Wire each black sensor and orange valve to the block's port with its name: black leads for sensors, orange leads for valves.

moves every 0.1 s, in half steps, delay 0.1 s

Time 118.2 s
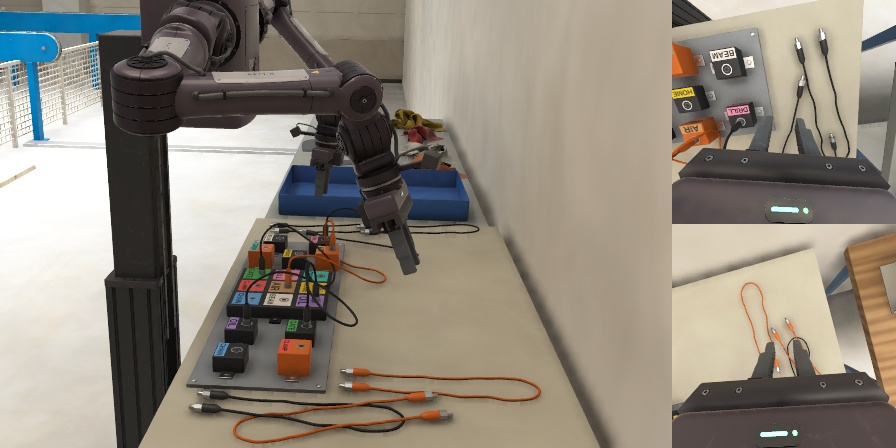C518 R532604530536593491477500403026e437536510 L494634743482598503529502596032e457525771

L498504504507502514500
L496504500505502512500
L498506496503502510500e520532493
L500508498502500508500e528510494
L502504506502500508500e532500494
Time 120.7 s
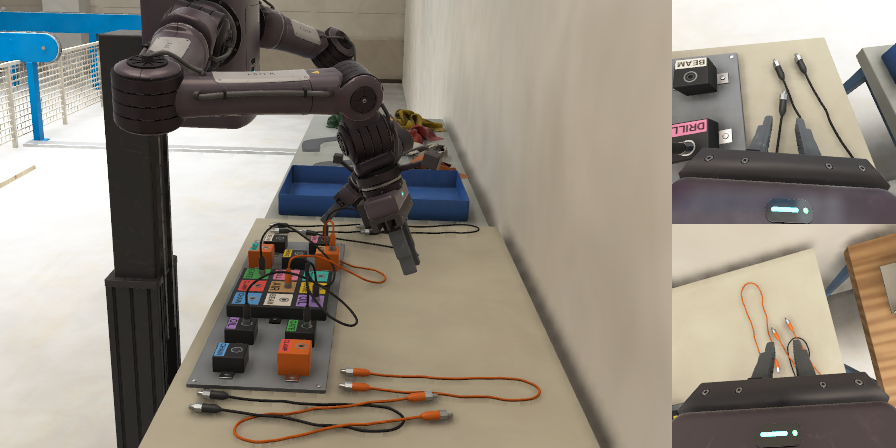C518 R532604530536593491477500403026e437536510 L497653749439576521532499595026e498541749

hold
hold
L484504503
L458514509498502500500
L445526513
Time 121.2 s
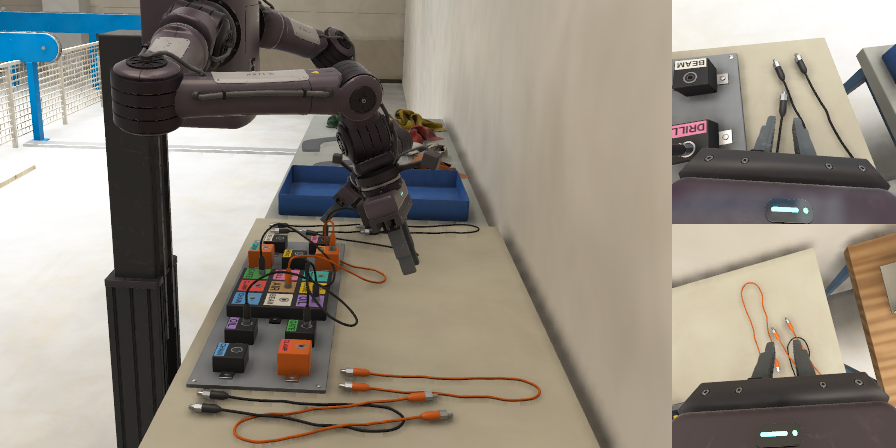C518 R532604530536593491477500403026e437536510 L495654750439576521532499595024e496542751

L453536511
L466538508
L484534503
L496522500
L500510498
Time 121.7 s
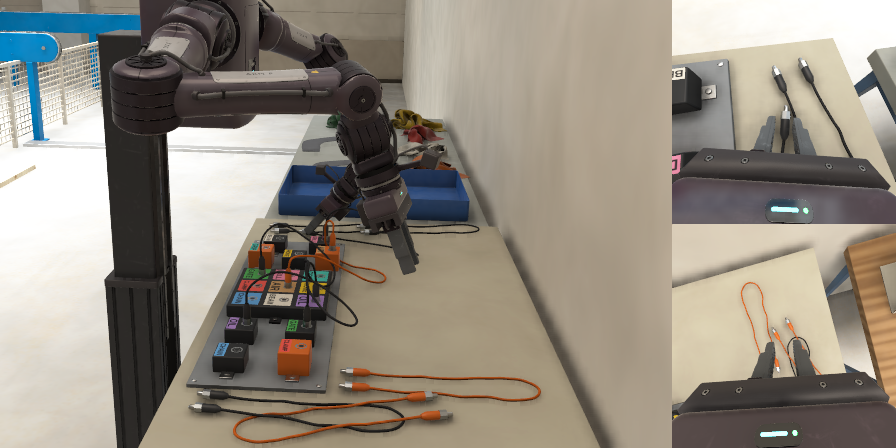C518 R532604530536593491477500403026e437536510 L485663752439576521533500594024e494546750

hold
L496498500
L496498502500500498476
hold
hold
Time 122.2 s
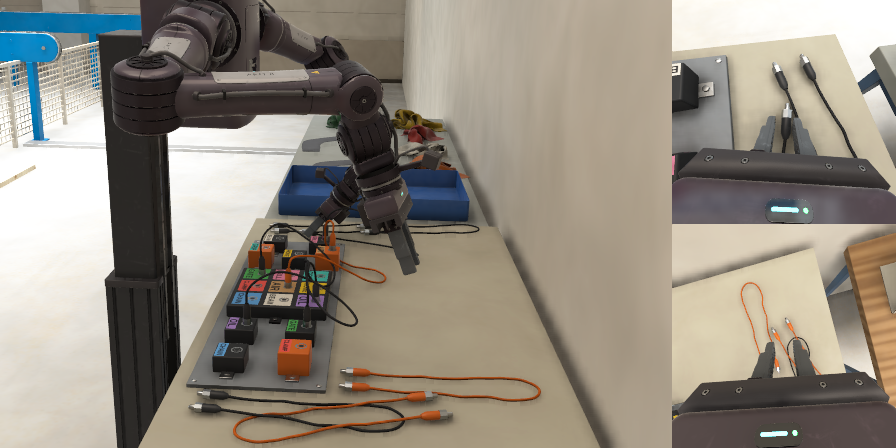C518 R532604530536593491477500403026e437536510 L485664752440577521533500594024e494546751

hold
hold
hold
hold
hold
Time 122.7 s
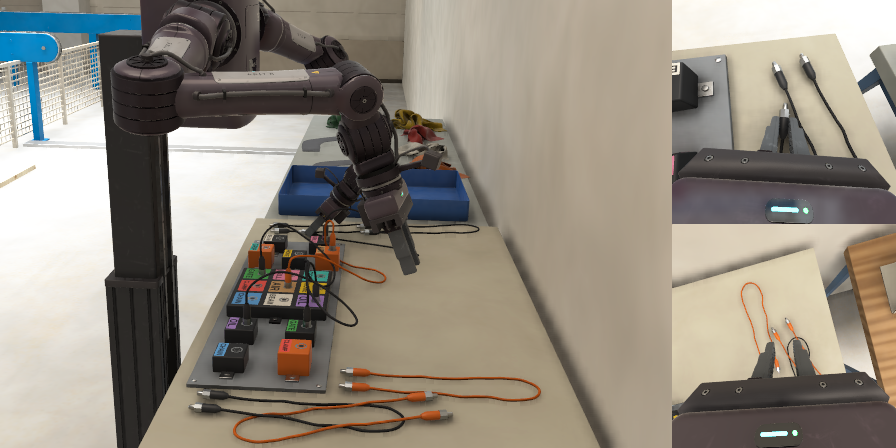C518 R532604530536593491477500403026e437536510 L486664752440577521533500594013e494546751

hold
hold
L496498502
hold
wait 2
L498472500
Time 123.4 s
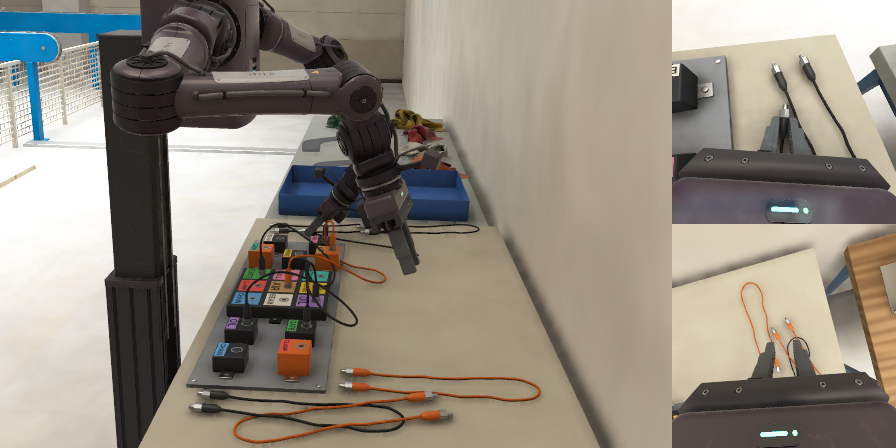C518 R532604530536593491477500403026e437536510 L485664752440577521533500594013e494546751

L498440496
L497416488e480446533
L495402478498502502500e482444529
L496396462492508504500e483448523
L497398446484514507500e501442510
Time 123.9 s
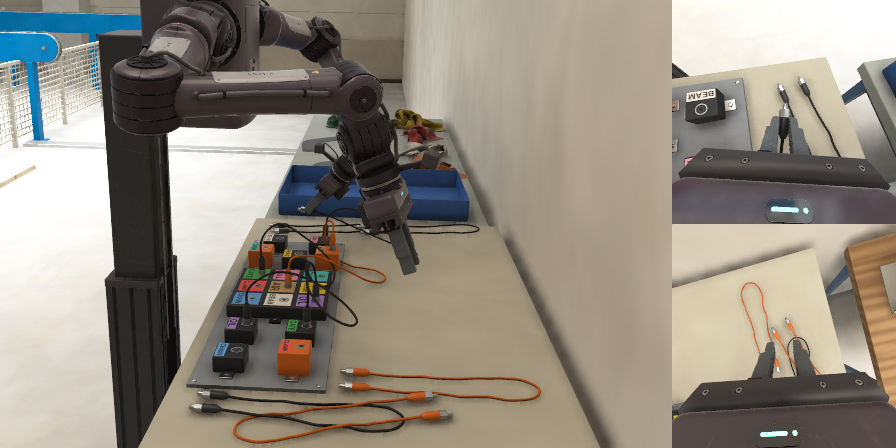C518 R532604531536593491477500403026e437536510 L485642747440577521536503593013e488533759

L494410430471526514500e522436493
Re502502500 L491422422459538519500e533446482
L493436420453544519500e531460482
L491452424451544517500e527474480
L492464428449544515500
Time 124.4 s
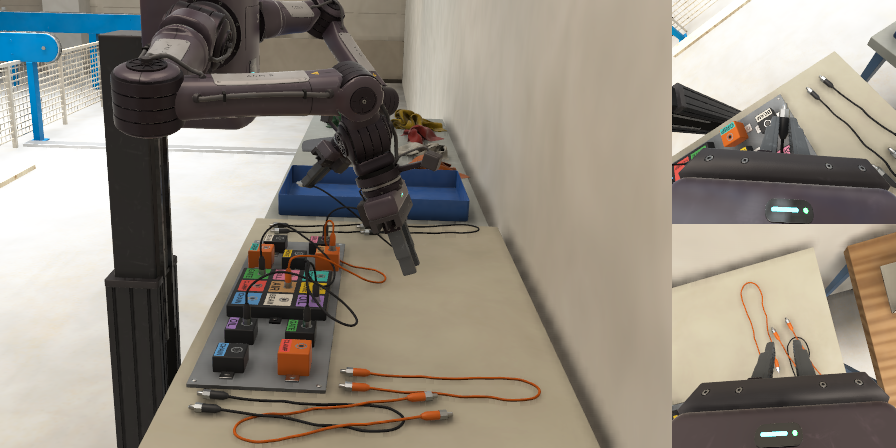C518 R532604530536593491477500403026e437536510 L484622727435575514561540568013e493520756

L492472430447544513500
L494480430447544513500
L494484432449542511500
L496488432446542509500
L494492432444542509500e530498468
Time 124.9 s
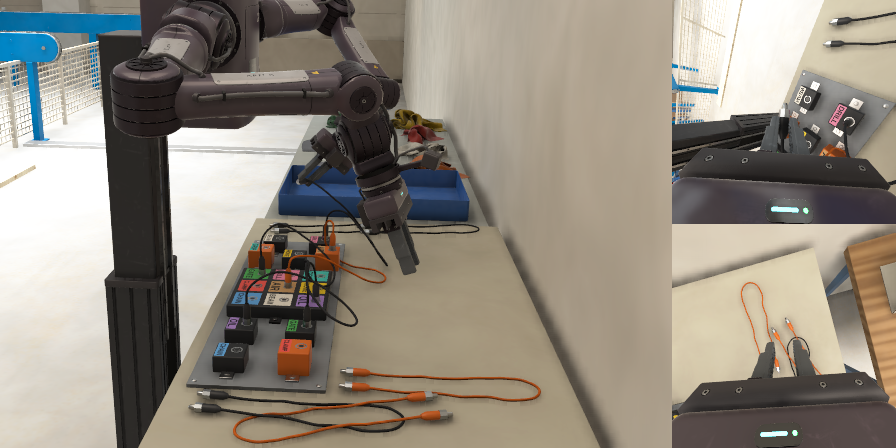C518 R532604530536593491477500403026e437536511 L483616707431572505572569510013e499519751

L494496432444542507500e530502470
L494498434444540505500e526508472
Re502500500 L494504434444540505500e530510466
L494508434444540503500
L494510434444538503500
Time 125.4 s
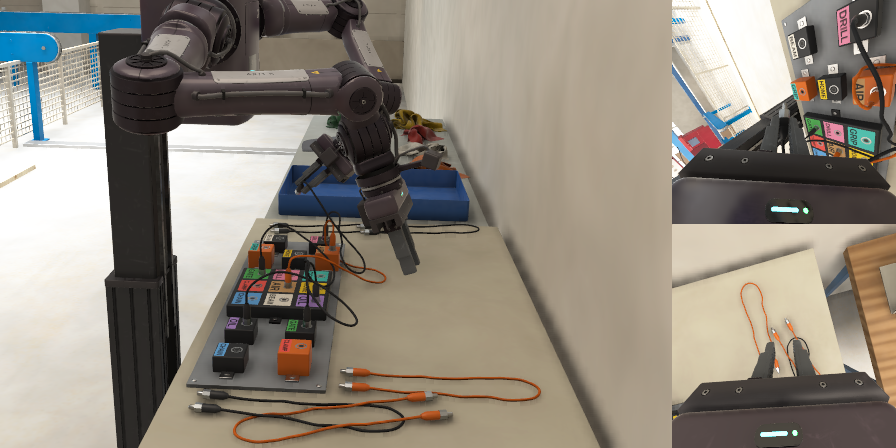C518 R531604530536593492477500403026e437537511 L481617688426568497559562447013e507521742

L494512432442538502500
L494522430442538500500
L494530428442536500500
L493542424442536498500
L493556424446534495500
